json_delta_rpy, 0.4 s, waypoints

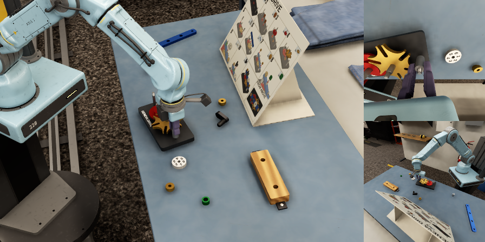R 655 81 62, 0 0 -100, 86 -51 0, 17. Camera 1344 -786 1064, -46 60 -66, 83 56 -7

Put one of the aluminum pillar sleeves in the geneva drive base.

{"arm": {"position": {"x": -0.1, "y": 0.0, "z": -9.6}, "grip": 0.00}}
